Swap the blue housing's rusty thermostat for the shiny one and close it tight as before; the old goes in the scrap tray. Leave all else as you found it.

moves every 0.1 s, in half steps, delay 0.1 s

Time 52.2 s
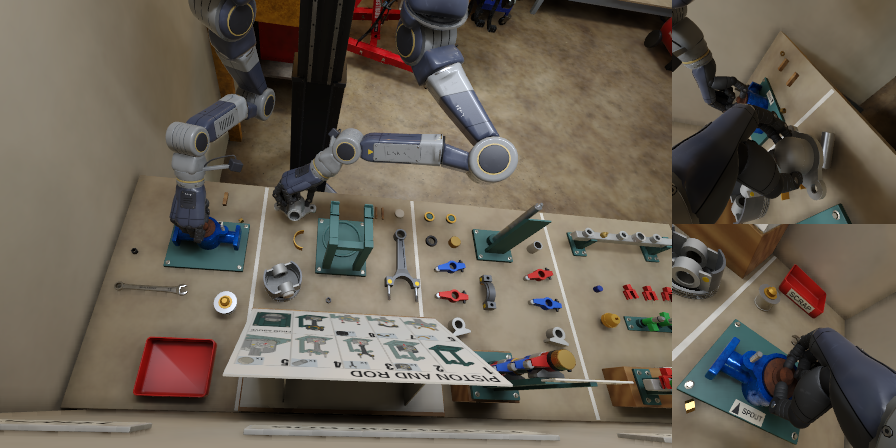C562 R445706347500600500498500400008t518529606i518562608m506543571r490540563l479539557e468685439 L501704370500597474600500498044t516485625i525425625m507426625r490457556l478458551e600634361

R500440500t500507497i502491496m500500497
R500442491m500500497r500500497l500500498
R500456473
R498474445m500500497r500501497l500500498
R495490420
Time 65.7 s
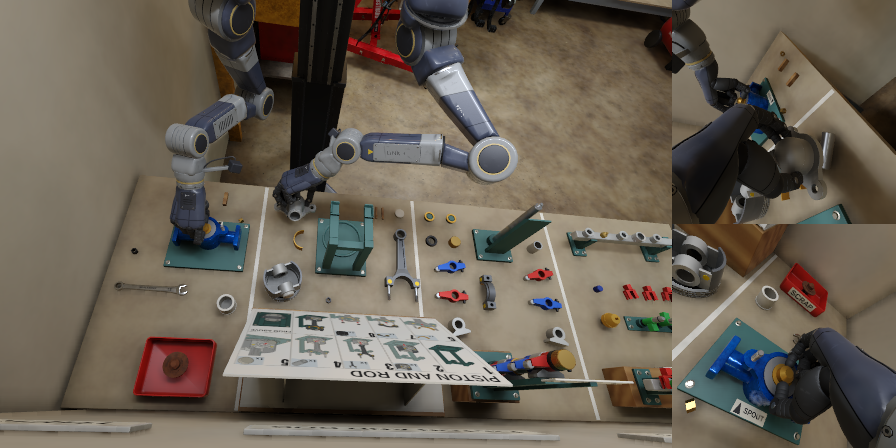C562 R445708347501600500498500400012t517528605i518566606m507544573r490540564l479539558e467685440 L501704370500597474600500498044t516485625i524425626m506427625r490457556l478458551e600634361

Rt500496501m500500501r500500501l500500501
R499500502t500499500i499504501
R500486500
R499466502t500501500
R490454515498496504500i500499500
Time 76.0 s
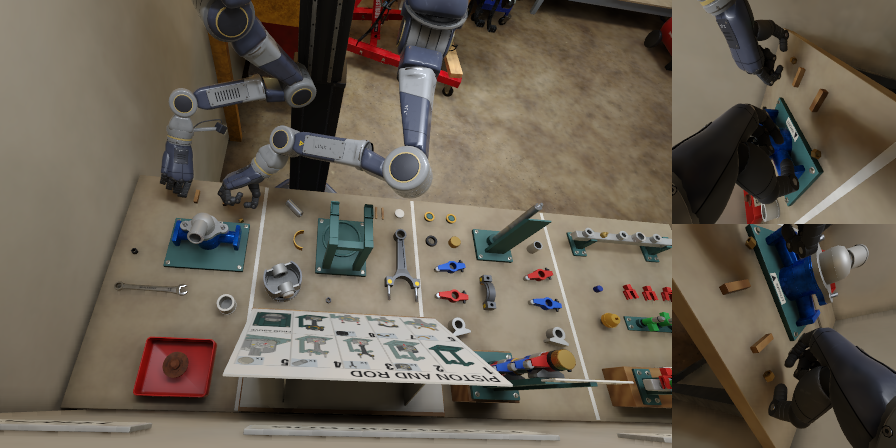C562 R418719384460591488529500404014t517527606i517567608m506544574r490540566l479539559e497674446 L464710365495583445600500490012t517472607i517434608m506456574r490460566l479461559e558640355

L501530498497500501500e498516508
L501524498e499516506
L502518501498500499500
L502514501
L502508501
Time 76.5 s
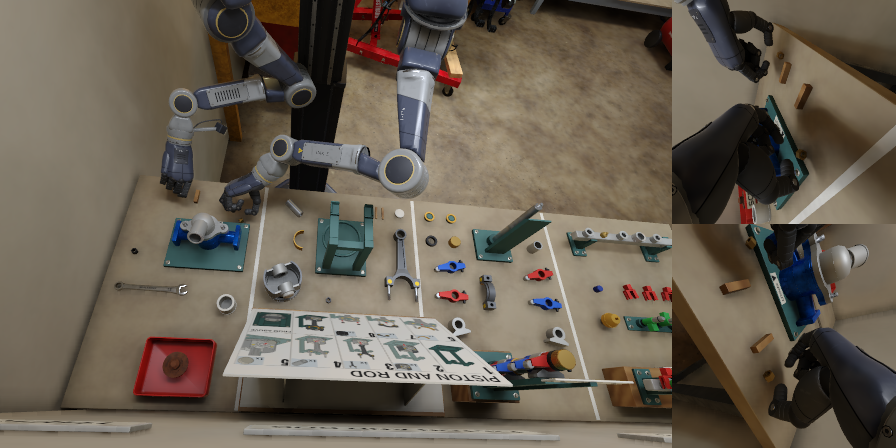C562 R418719384460591488529500404014t517527606i517567608m506544574r490540566l479539559e497674446 L464718364494582443599500490012t517472607i517434608m506456574r490460566l479461560e557645357

L502504501
L502500501499500502500
hold
hold
R501506503499508502500 L501510494498504499500
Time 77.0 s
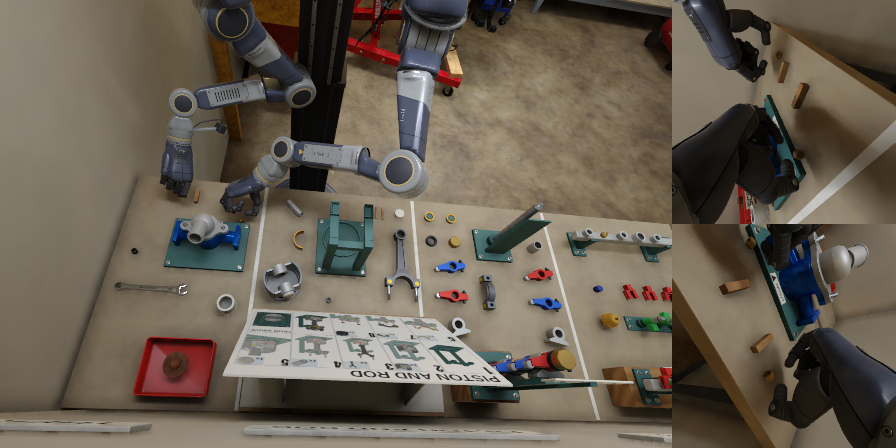C562 R418719384460591488529500404014t517527606i517567608m506544574r490540566l479539559e497674446 L464718364494582443599500490012t517472607i517434608m506456574r490460566l479461560e557645357

R502512501498516504500 L499520488498506499500
R502518501499518506500 L499522488500506500500
R500522500499518506500 L502522492
R502524501 L503522495
R501522503499504502500 L501518498
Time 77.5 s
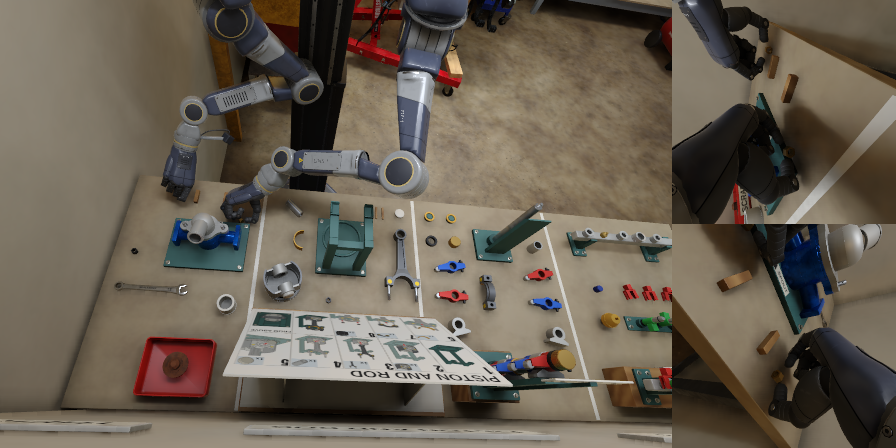C562 R418724384456589493516500401014t517527606i517567608m506544574r490540566l479539559e501671447 L464724361492582443599500486012t517472607i517434608m506456574r490460566l479461560e558647357

R499512502
R501504503 L500504500
hold
hold
Rt500504500i500496501 Lt500496500i500504500
Rt500505500 Lt500495500
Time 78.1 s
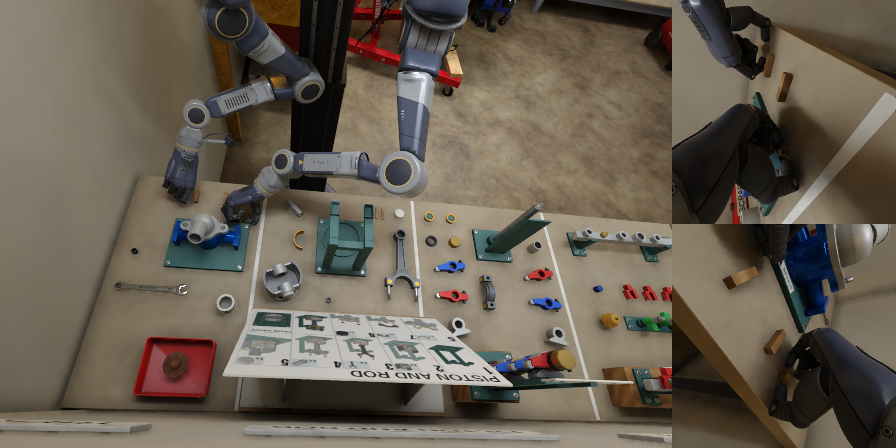C562 R418726384455589493514500401014t517527606i517567607m506544574r490540566l479539559e502670447 L464725361492582443599500486012t517472606i517434607m506456574r490460566l479461560e558648358

Ri500495500 Li500505500
Ri500495500 Li500504500
Ri500495500 Li501504501
Rt500501500 Li501504501
Rt500502500i500496501 Lt500498500i501505500
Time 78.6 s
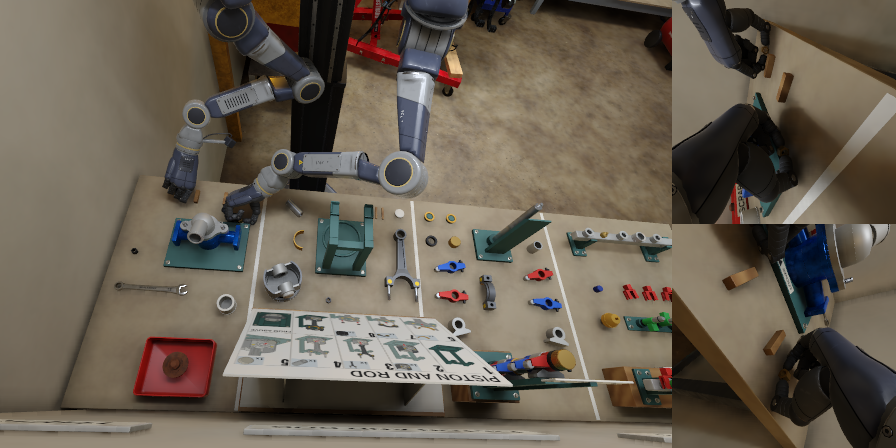C562 R418726384455589493515500401006t517532606i518561607m506544574r490540566l479539559e502670447 L463725361492582443599500486005t518467606i518438608m506457574r490460566l479461560e558648358

Rt500503500i500496501 Lt500497500i500505500
Rt501499500i500500501 Lt500497500i500505500
Rt501501499i500498499m500500499r500500499l500500499 Li500504501
Rt501503498i501497498m500500497r500500497l500500497 Lt500498501i500504501
Rl501500497 Lt500501500i500501500
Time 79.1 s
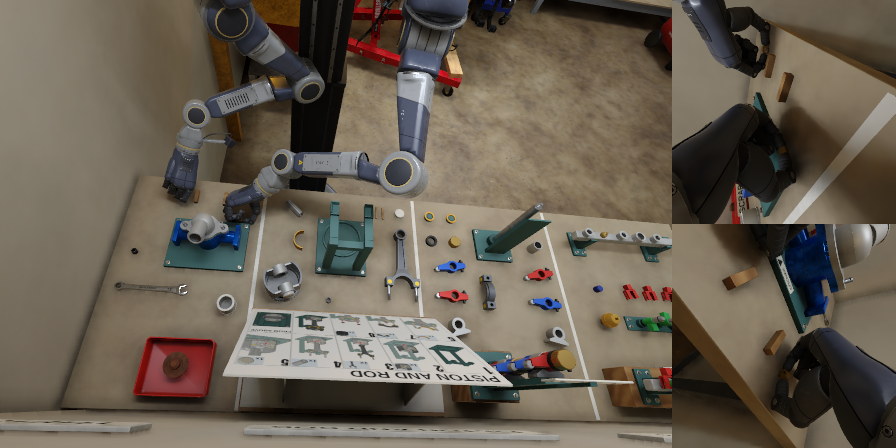C562 R418726384455589493515500401004t517533606i518560607m506544573r490540565l479539558e502670447 L463725361492582443599500486000t517464606i519444608m506457574r490460566l479461560e558648358

Rt501504499i501496499m500500497r500500497 Lt500499498i500502498m500500498r500500498l500499498
Rm500500497r500500497l501501498 Lt501497498i501503498m500500497r500500497l501500497
R501502503m500500497l500500498 L504502502m500500497r500500497l501500497
R501496503m500500497r500500497l500500498 L502496505i501504499m500500497r500500497l501500497
R501490503m500500497l500500498 L503488508m500500497r500500497
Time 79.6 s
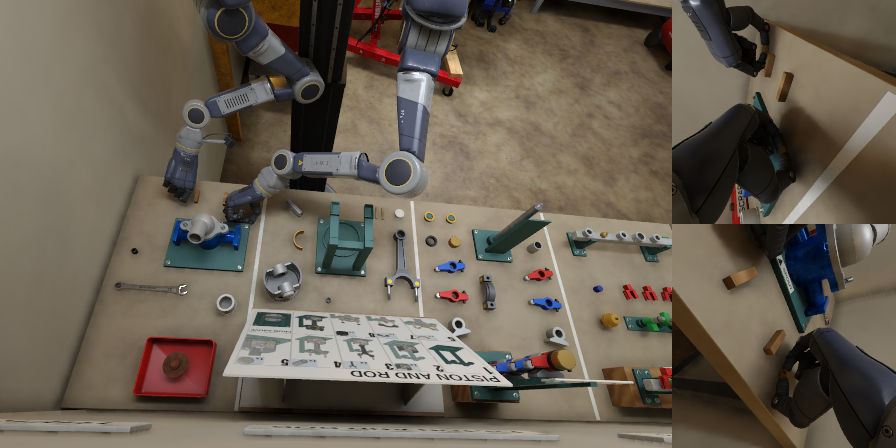C562 R418726384455589493515500401003t518534606i519559607m506544568r490540561l479540555e502670447 L463725361492582443599500486000t518464606i519444607m506456571r490460563l479461557e558648358

R499484502m500500497r500501497l500501498 L500484509i500503499m500500497r500500497l500500498
R501484503t500502500i500498500m500501498 L501484507t500498499i500501500m500500497r500500497l500500498
R501490503i500499500m500501500r499502500l500501500 L501488507r500499498l500499499
Rm500500502l500500501
Rt500502499i500498499r500501502 Li500502499m500500501r499499500
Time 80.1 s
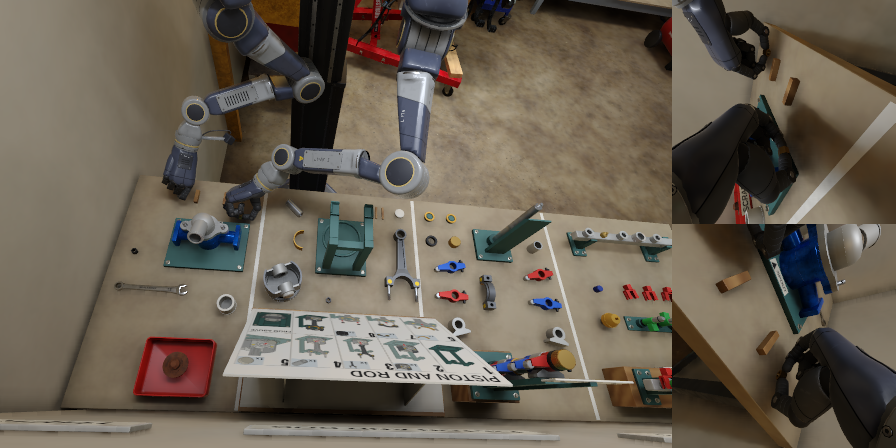C562 R418723384455589493515500401003t518534606i519559608m506545565r490541558l478541553e502670447 L464722362492582443599500486000t518464606i519444608m506456566r491460559l479460554e558647358

hold
hold
hold
L499500502
hold
L499500502
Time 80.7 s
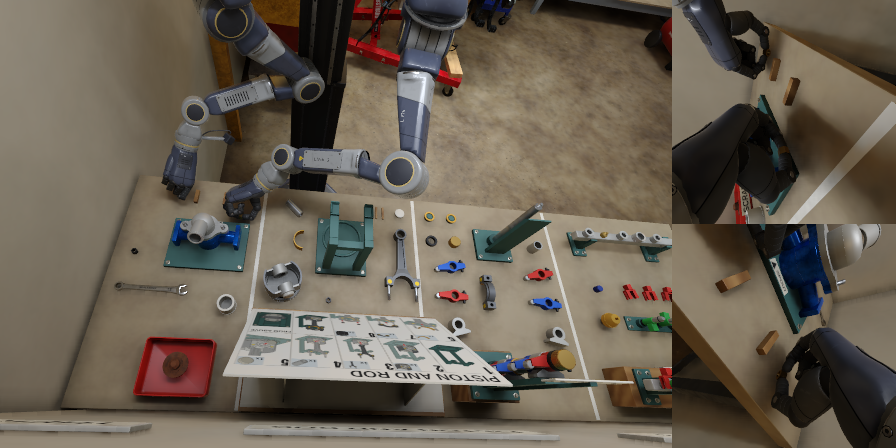C562 R418723384455589493515500401002t518534606i518559608m506544567r490542560l478540554e502670447 L463722362492582443599500486000t518464606i519444608m506456567r490459559l479460554e558647358

hold
hold
R502498496498500508500e511492492 L516500512e510496498
R502498492497500516500e522484491 L531500524
R504500487496498522500e528478494 L542498532
R502500483494498530500e531476495 L548498534
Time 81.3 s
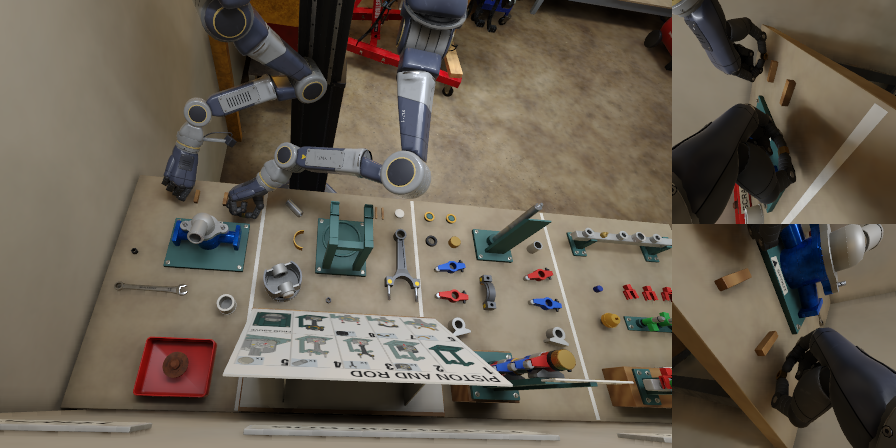C562 R418723383450586493515500401002t518534606i518559608m506544567r490542560l478540554e504668446 L466722365492582443599500486000t518464606i519444608m506456567r490459560l479460554e560647357

R502500483495500533500e528476498 L545502535
R503502486495500529500e520482505 L537506529
R501506489496500518500e506490505 L523512518
R500514496498500508500e499498502 L507518508
R500512500500500504500e498500504 L501514503
